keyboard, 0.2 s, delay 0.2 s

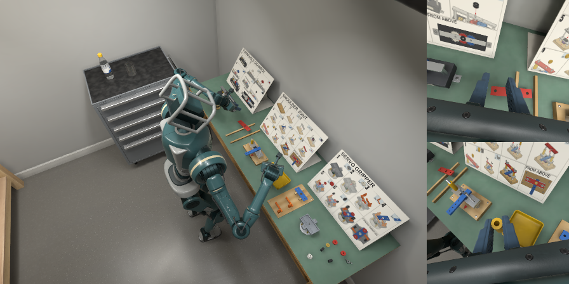R 249 1254 763, 20 71 67, 96 1 -29, 17. L 84 1280 1240, 65 70 30, 43 -1 -90, 30. Base. Camera 1427, -5 80 60, 100 6 0

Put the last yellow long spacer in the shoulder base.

R> a15 f7 w34 q4 x17
